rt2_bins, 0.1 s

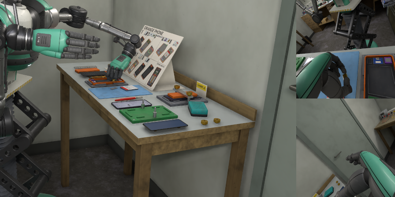R 393 -346 1167, 54 82 -20, 84 -54 9, 96, tips 15 -12 123, 21 106 124, 4 106 125, -13 107 122, -28 104 102. L 384 353 861, -19 10 -98, 47 88 0, 4, tips 18 -32 107, 18 -59 108, 6 -44 69, -10 -41 61, -22 -40 55. Camera 645 -1410 1354, -4 95 -31, 100 7 7

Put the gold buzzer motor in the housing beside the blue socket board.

0 128 128 128 128 128 128 0 128 128 128 128 128 128 128 128 128 128 128 128 128 128 128 119 130 128 126 132 115 255 128 128 128 128 128 128 128 128 128 128 128 128 128 128 128
